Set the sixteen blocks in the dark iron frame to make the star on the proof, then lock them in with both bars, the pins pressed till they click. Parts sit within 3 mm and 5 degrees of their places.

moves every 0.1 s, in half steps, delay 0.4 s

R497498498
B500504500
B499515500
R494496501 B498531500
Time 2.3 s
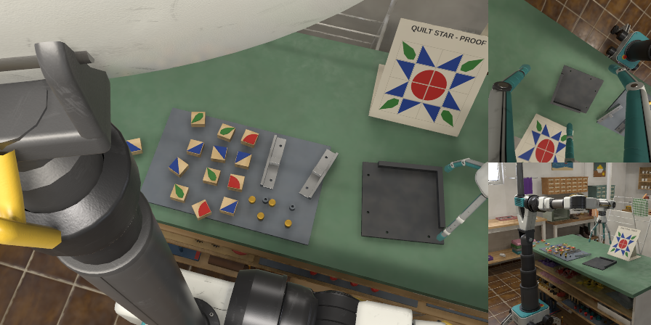C566 R621773346500600500403500524175t500404700i583548700m417548700e623688257

B498546500
B497556500
B497561500
B497560500
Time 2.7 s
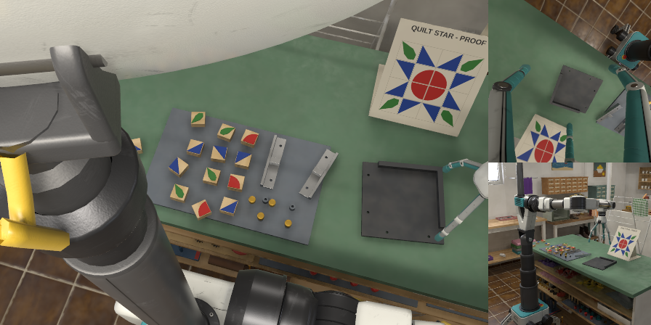C566 R619774346499600500403499524175t500404700i583548700m417548700e621688258

B497555500
B497545500
B498533500
B499518500
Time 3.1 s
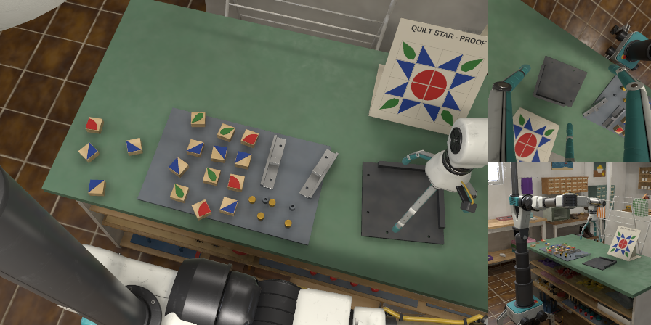C566 R593772351500600500403500524175t500404700i583548700m417548700e600685263

hold
hold
hold
hold
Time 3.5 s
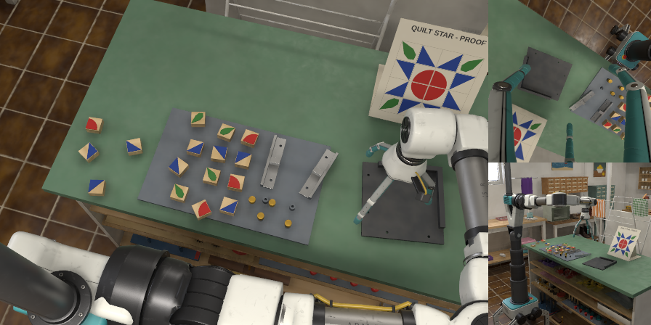C566 R576772355500600500403500524175t500404700i583548700m417548700e581688266

hold
hold
hold
hold
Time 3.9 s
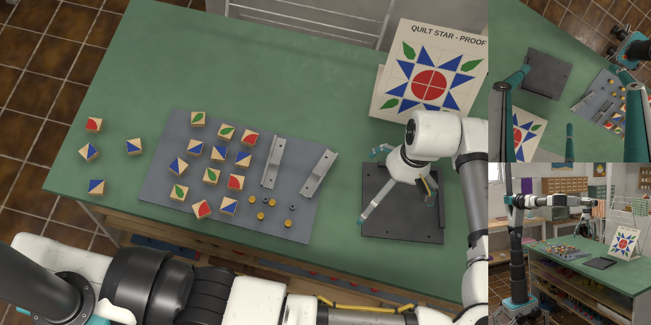C566 R579773354499600500403499524175t500404700i583548700m417548700e580689266

hold
hold
B500500500
R497504498e500504500
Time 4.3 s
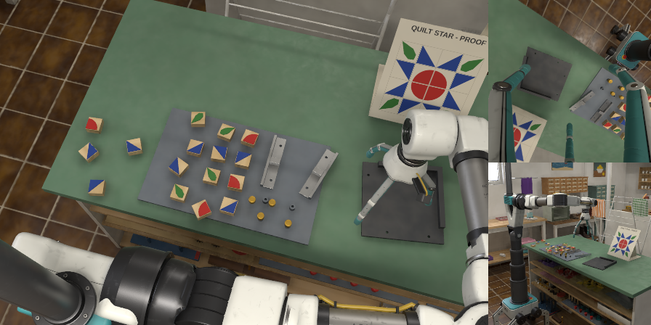C566 R576773354500600500403500524175t500404700i583548700m417548700e579687266

R496516499e499506502
R496532499e498512503
R496550499e496522505
R497562500e496534505
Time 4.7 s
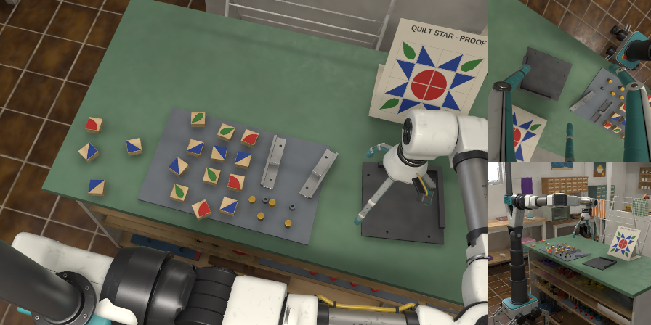C566 R577773354500600500403500524175t500404700i583548700m417548700e579688266

R498564499e498542503
R498560499e499550502
R497554498e500552500
R497550500e500550500
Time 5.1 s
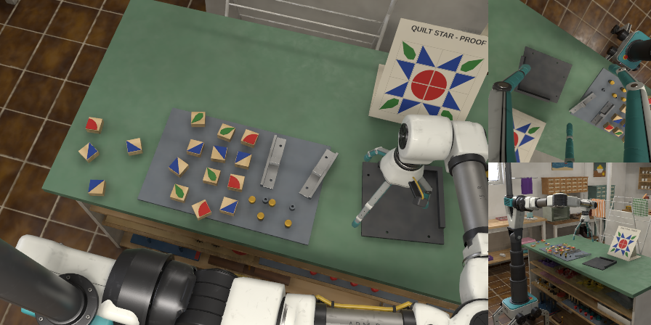C566 R576779354500600500403500524175t500404700i583548700m417548700e579688267

R496550499e500550503
R497548500e500550503
R497548498e500550500
R497550498e500552500
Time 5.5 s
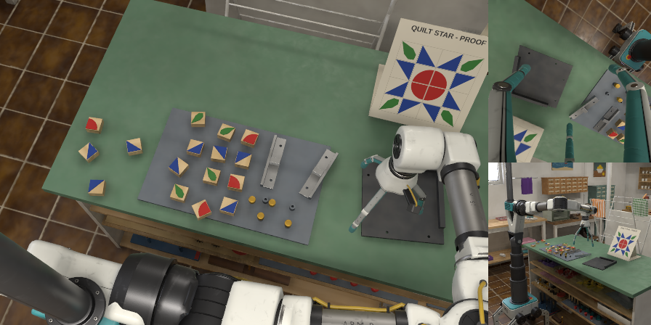C566 R576789354500600500403500524175t500404700i583548700m417548700e578694268

R497550498e500552500
R497550500e500552503
R497548500e500548503
R498542499e499542502
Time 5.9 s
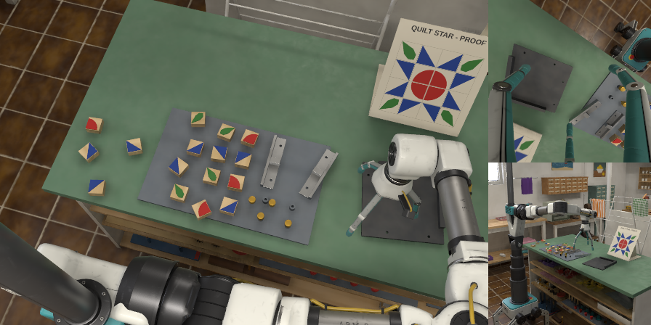C566 R576798354500600500403500524175t500404700i583548700m417548700e578701268

R498530499e497532500
Re497520500
hold
hold
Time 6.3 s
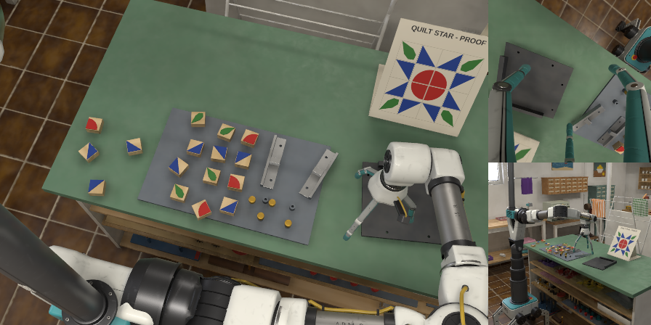C566 R576806354500600500403500524175t500404700i583548700m417548700e578709268

hold
hold
hold
R497494498
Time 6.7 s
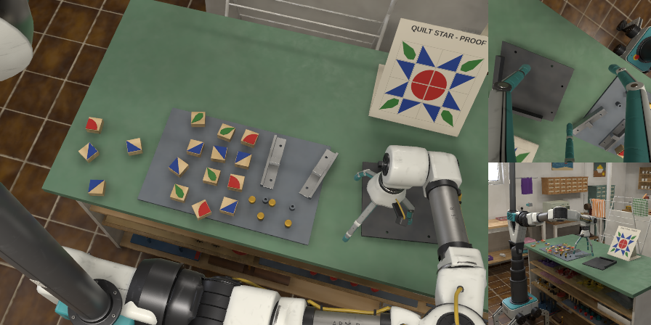C566 R577809355500600500403500524175t500404700i583548700m417548700e577712268

R497470498t500506500i495497500m505497500
R497448498t500512500i490494500m510494500
R496444499t500512500i490494500m510494500
R496458499t500511500i491495500m509495500
R496476499t500511500i490495500m510495500
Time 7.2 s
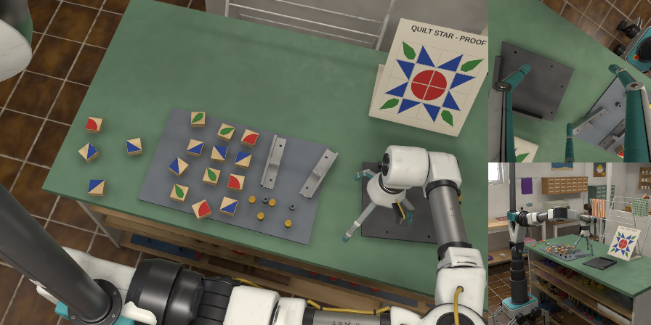C566 R577809354500600500403500524175t500404700i583548700m417548700e577712268

Rt500511500i491495500m509495500
R498494499t500511500i491495500m509495500
Rt500511500i491494500m509494500
Rt500511500i491494500m509494500
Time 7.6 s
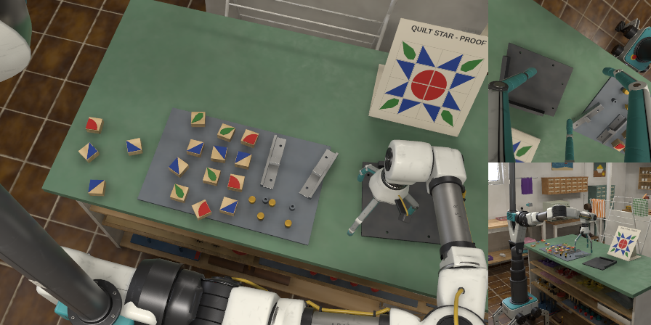C566 R576802354500600500403500524154t500417700i572542700m428542700e576708267

Rt500511500i490494500m510494500
Rt500511500i490495500m510495500
Rt500511500i490495500m510495500
R496496499t500512500i490494500m510494500
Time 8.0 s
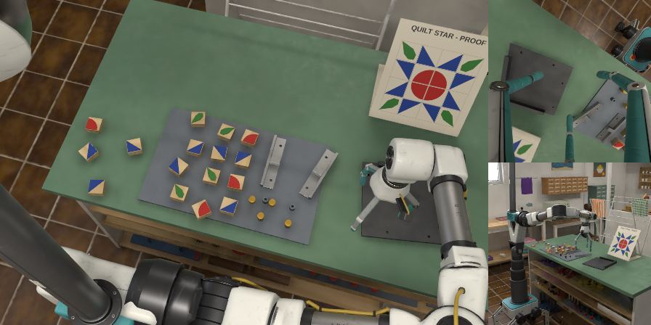C566 R576801354500600500403500524122t500434700i559534700m441534700e576708267

R494496498t500512500i490494500m510494500
Rt500512500i490494500m510494500
Rt500505500i490494500m510494500
Rt500505500i495497500m505497500
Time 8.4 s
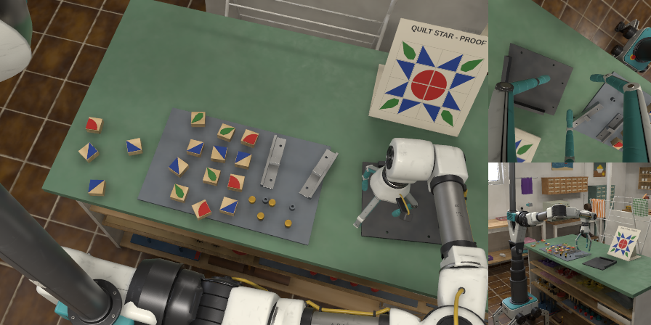C566 R576801354500600500403500524096t500447700i548528700m452528700e576708267

Rt500501500i499500500m501500500
Rt500510498i491495498m509495498
Rt500504499i495497499m504497499
R497500498t500510498i488493497m512493497
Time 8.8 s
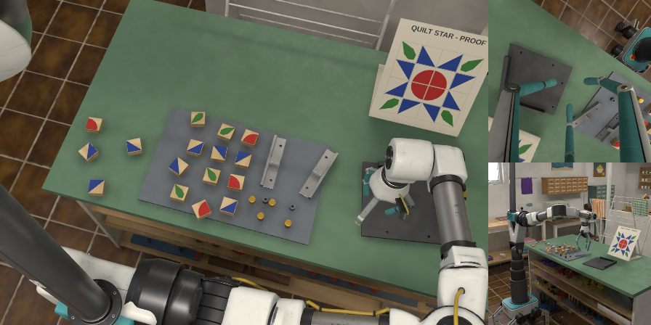C566 R576800354500600500403500524064t500463700i534519700m467519700e576707267

R492502497500498503500t500496501i504502501m497502501
R488508496502498504500e507530488
R482512494503496510500e509542484
R476518495504496511500e511554486
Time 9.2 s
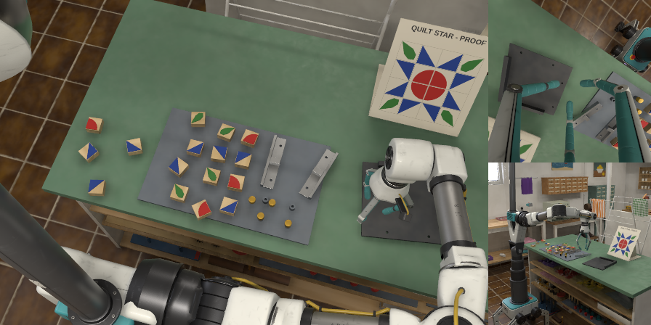C566 R576800354500600500403500524050t500469699i527516699m473516699e576707267

R470522497502492514500e513564485
R459526502504490515500m499500500e514578491
R448530506504486518500e514588491
R437532515507484520500e513598499
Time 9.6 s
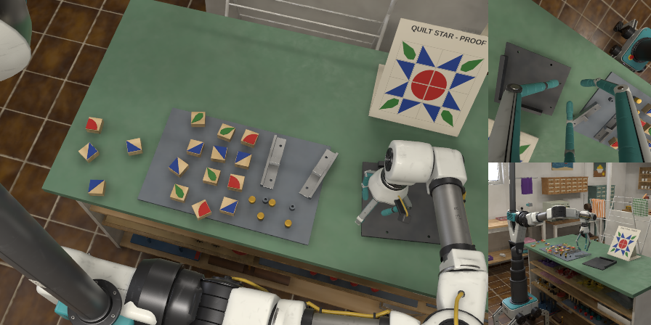C566 R575802354497600501403497523054t500467699i529517699m472517699e576710266

R423532523506478522500
R411528534508472523500
R396524543508468523500e508606543
R386518550509462522500e504604555
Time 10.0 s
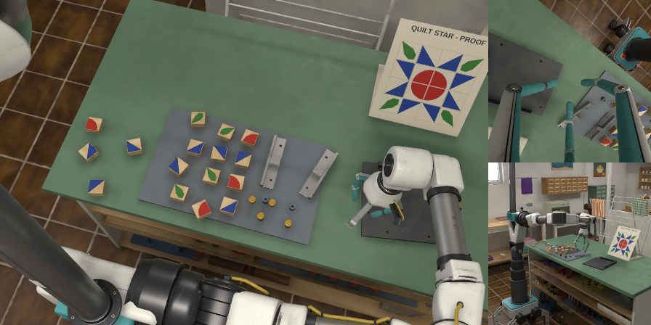C566 R569806354489599502402489518055t500466699i529517700m471517699e578721264

R375510559510458520500e500600574
R365500565511452518500e495592591
R359490567512448514500e491580607
R356478568514444511500e485566618
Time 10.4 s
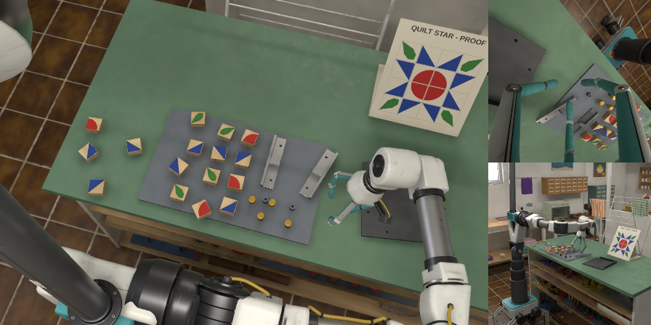C566 R555811359476597504403476504055t500466699i529517700m471517699e580739267

R355468565515440506500e480550629
R356458560514438501500e474534637
R358452554515438496500e467516642
R364446546516438492500e462498643
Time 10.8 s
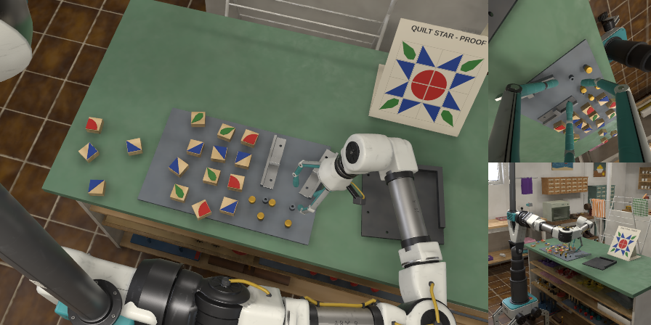C566 R533812368465594502408466478055t500466699i529517700m471517699e580755281

R373442538515438486500e458482638
R383442531515440483500e456466631
R395442525514444481500e449458624
R405446517514448478500e452450609
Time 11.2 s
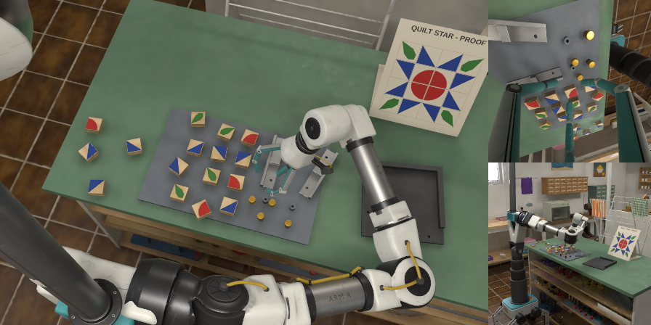C566 R510807378464593497422468446055t500466699i529517700m471517699e575762304

R418448514514452478500e450444598
R428452509513456475500e452440586
R441456506512462477500e454442573
R450462503511466478500e459446559
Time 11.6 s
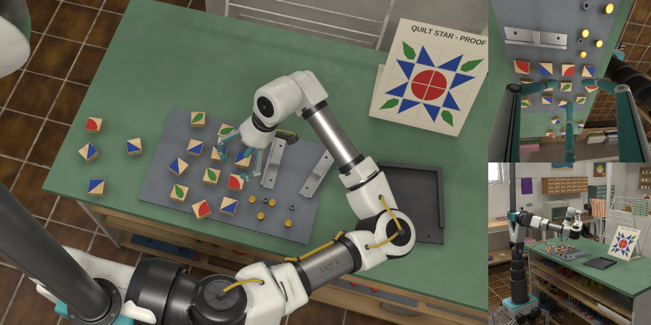C566 R491798384473596493443479421055t500466699i529517700m471517699e568758327

R460470500509472482500e463454547
R468474499507478483500e471460536
R476480499505484486500e479470525
R483486500504490491500
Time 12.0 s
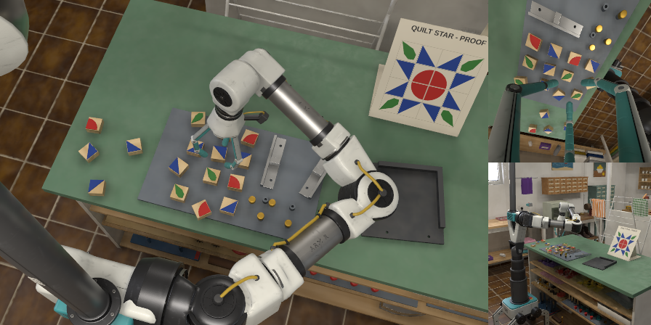C566 R480791386488599496463491407055t500466699i529517700m471517699e559748343

hold
hold
hold
R484506491500490500500e500494500
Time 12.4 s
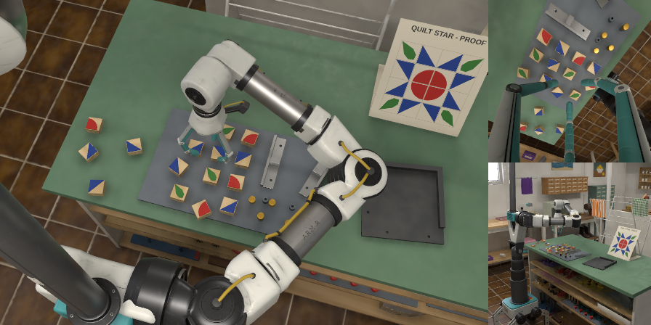C566 R476786387498600499476499403055t500466699i529517700m471517699e553741351

R469518482500482500500e499482502
R454544471500472500500e498474503
R447568468500468500500e491490508
R444590464500464500500e486518512
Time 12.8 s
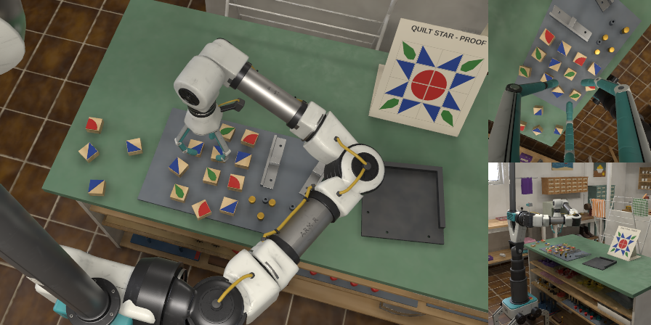C566 R475786387500600500478500402055t500466699i529517700m471517699e551740352

R443604466499464502500e481544516
R443606466499462502500
R443602466500464500500
R448582466500464500500
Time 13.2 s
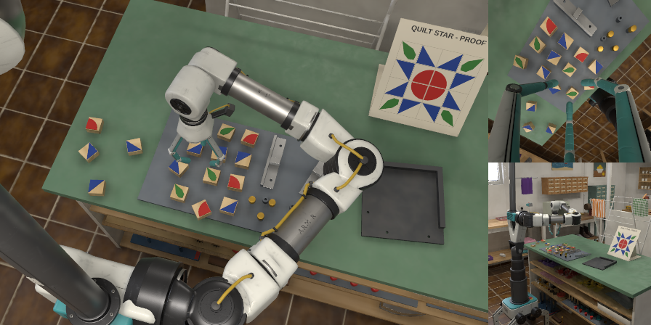C566 R470790384500600500488500401055t500466699i529517700m471517699e550736353

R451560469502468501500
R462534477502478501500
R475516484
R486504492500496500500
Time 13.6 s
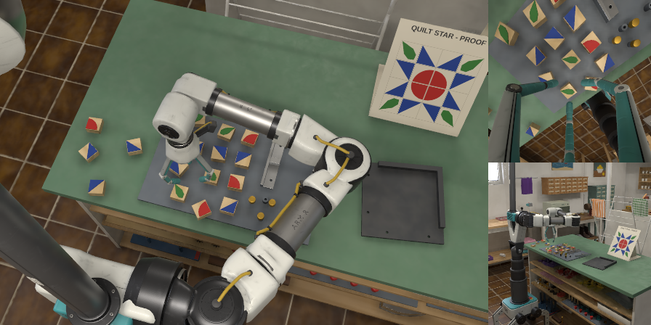C566 R461808378500600500512500401055t500466699i529517700m471517699e546744357

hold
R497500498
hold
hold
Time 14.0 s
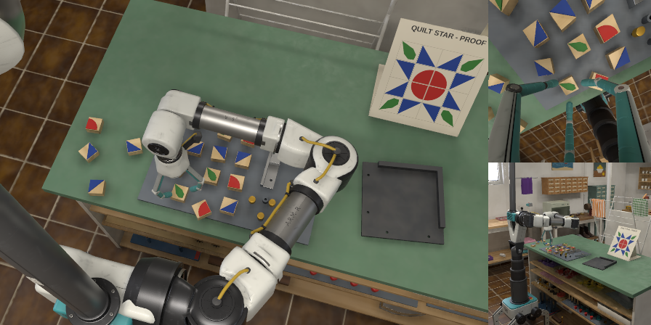C566 R454817374500600500526500403055t500466699i529517700m471517699e541748360

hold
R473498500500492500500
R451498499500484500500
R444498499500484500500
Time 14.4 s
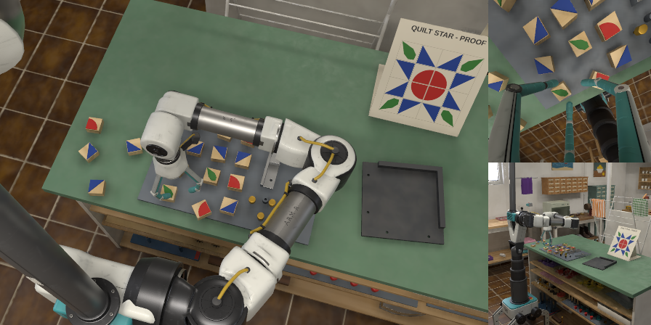C566 R454817374500600500526500403055t500466699i529517700m471517699e541748360

R457498498
R477498498
hold
hold
hold
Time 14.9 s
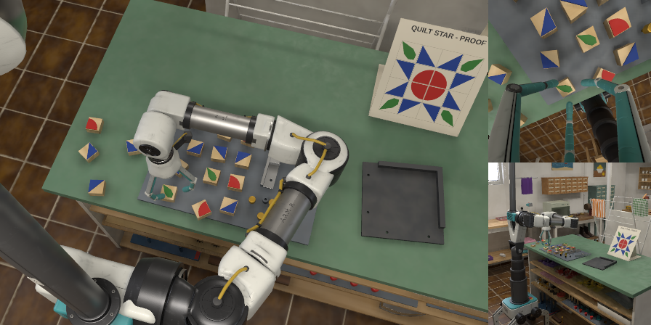C566 R448817374500600500532500405055t500466699i529517700m471517699e536749363

R494516498502498501500
R494534498
R494550498
R496554499t500503500i498499500m503499500
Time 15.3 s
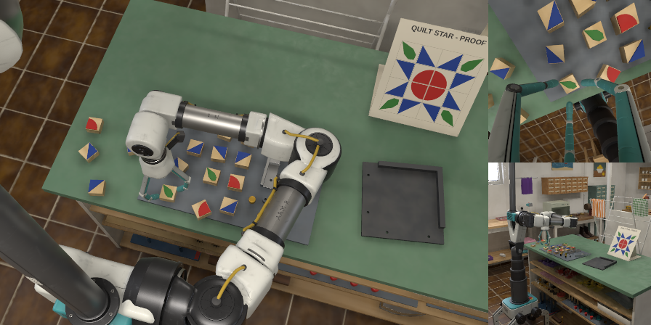C566 R446817374500600500533500406055t500466699i529517700m471517699e534749365

R496546499t500508500i493496500m507496500
R497534498t500512500i490494500m510494500
R497518498t500503499i495497499m504497499
Rt500506498i493496498m509494497
